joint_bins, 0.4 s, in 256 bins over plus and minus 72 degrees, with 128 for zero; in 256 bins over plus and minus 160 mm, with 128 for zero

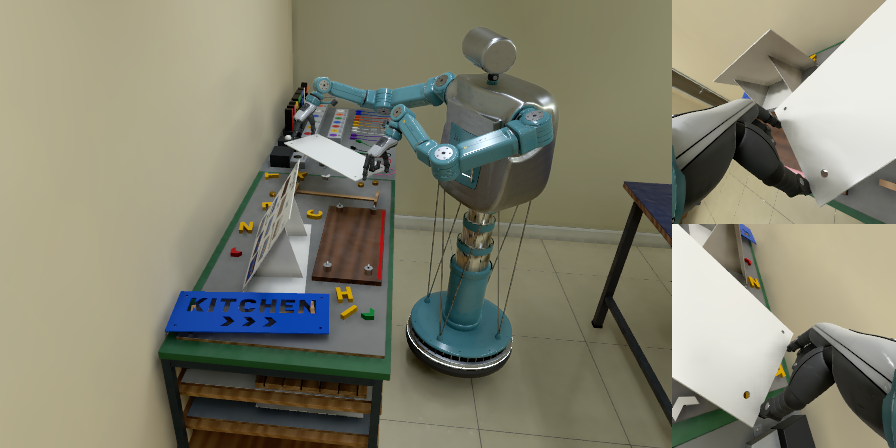R joints 47 56 -13 69 68 -75 -26, 548 -523 1021, 0 -1 -100, 97 25 0, 63, tips 12 -4 123, 15 103 124, 6 44 74. L joints 73 -10 -77 91 30 -116 97, 432 -94 1017, -1 1 -100, -96 -27 0, 64, tips 14 6 123, 15 -102 125, 7 -43 74. Torso joints 352. Base. Camera 1290 1435 1820, -36 -78 -50, -91 41 2

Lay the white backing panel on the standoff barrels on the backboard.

128 128 128 128 128 128 128 167 128 128 128 128 129 128 128 128 128 128 128 128 128 128 128 128 161 127 127 128 128 128 128 128 128 128 128 174 188 112
